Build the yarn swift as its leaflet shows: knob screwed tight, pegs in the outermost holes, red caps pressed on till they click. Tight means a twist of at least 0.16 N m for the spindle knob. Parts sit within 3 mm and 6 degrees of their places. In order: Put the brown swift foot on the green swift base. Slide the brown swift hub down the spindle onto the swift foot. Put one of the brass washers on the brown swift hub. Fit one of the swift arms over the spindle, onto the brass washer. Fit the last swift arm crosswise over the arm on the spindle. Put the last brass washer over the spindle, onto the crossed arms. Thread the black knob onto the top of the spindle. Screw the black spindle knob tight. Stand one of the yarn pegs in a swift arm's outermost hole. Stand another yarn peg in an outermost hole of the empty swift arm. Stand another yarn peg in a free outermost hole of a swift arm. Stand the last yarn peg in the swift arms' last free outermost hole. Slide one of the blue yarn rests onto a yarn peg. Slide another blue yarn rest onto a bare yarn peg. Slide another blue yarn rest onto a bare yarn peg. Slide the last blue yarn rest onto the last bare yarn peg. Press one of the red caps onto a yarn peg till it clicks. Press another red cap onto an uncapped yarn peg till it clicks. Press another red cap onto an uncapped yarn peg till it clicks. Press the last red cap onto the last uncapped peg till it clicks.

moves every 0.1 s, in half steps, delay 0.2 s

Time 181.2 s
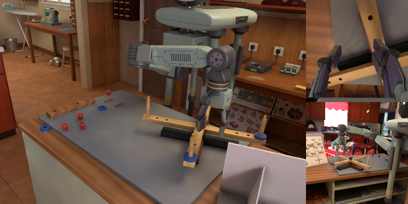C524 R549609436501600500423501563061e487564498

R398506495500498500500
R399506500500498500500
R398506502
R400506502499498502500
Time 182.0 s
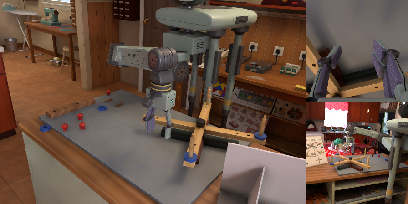C524 R504612436500600500421501561060e466569514

R402506518
R399508519499498502500
R398506521499498502500
R401504525500498500500
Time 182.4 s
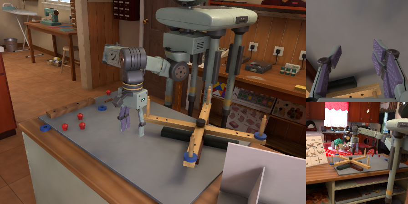C524 R482613440501600500420500560060e458571523

R403506527500498500500
R405506531499498502500
R407506531499498502500
R404506534
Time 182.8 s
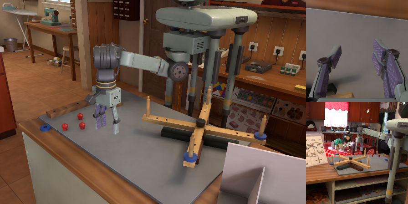C524 R460614445501600500419501558060e453573532

R400506539502498501500
R403506542
R405506543500498500500
R403506547499498502500
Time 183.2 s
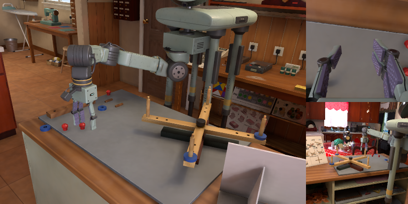C524 R439616453500600500418500557061e449574540

R407506548499498502500
R408506551
R405508552500498500500
R405510552502496501500
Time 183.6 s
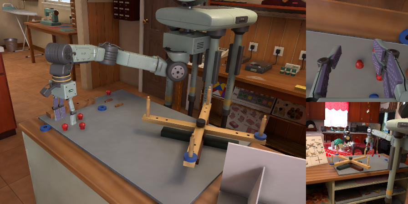C524 R418617464500600500417501556061e447576547

R410514552
R420518547499498502500
R432522539
R458524524
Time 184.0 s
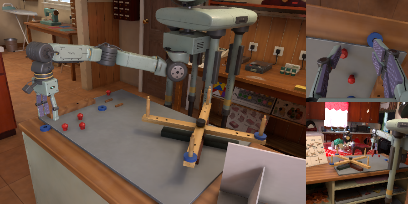C524 R398620475501600500416501554060e446577549

R478522511
R492512503
hold
hold
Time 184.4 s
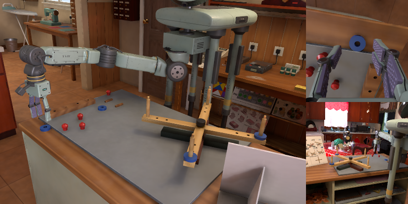C524 R390624480501600500416501554060e445580550

hold
hold
R500518500
R500538500
R500550500
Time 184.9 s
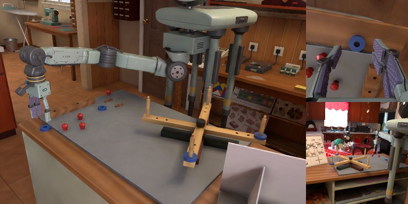C524 R390624480500600500416500554060e445580550

R500548500
R500534500
R500520500
hold
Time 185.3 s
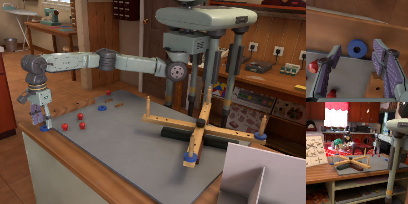C524 R390634480500600500416500554060e444585552

hold
hold
R500500500500500500460
R500500500500500500460
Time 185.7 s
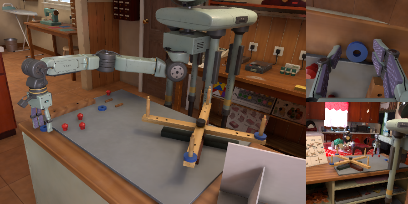C524 R390636480500600500416500554061e443586552

R500500500500500500460
R500500500500500500460
R500500500500500500460
R500500500500500500490
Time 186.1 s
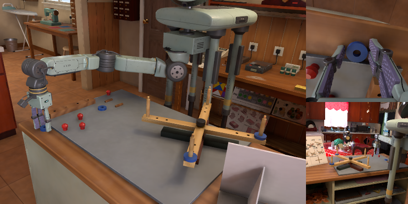C524 R390636480500600500416500554042e443586552

R500500500500500500490
R500500500500500500490
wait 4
R500484500
R503464499
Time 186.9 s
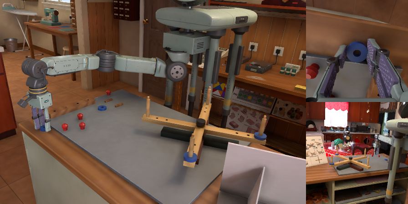C524 R390636480500600500416500554038e443586552

R511450500
R524448499
R546444499
R565440500e499476530
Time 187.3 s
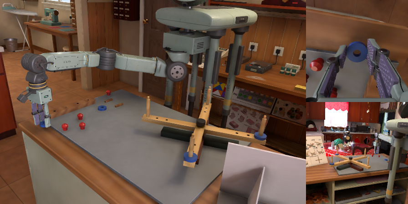C524 R391630480500600500416500554038e444583552

R578442499
R587444499
R591448498
R596450498
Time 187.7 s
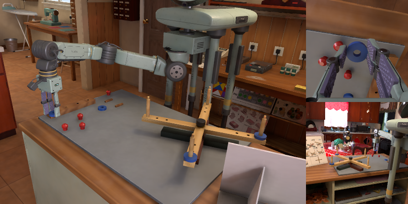C524 R404617480499600499416500554038e444577559

R595454500
R598456499
R598458497
R600460498
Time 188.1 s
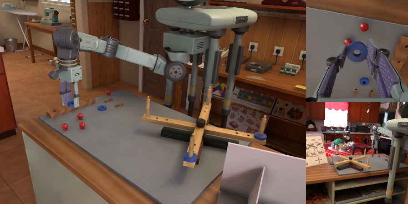C524 R424606479499600499416499554038e445571564

R600464498
R600468498
R602472498
R605474497
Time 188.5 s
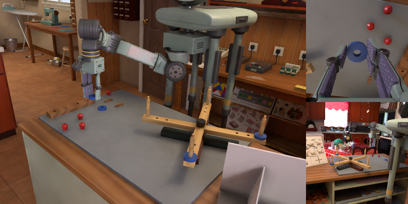C524 R446598479499600499416499554038e447565565

R603476497
R607480498
R605484497e514480471
R605488497
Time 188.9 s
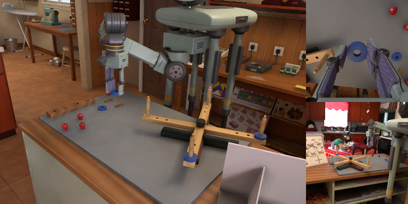C524 R468592479499600500416500554038e450559562

R592498496
R574508498
R546514499
R522518500
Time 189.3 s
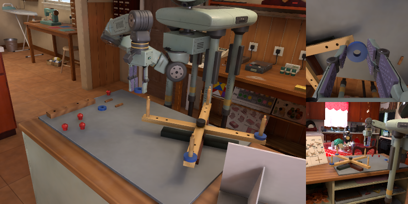C524 R490590478499600500416499554038e453554557

R508512501
hold
hold
hold
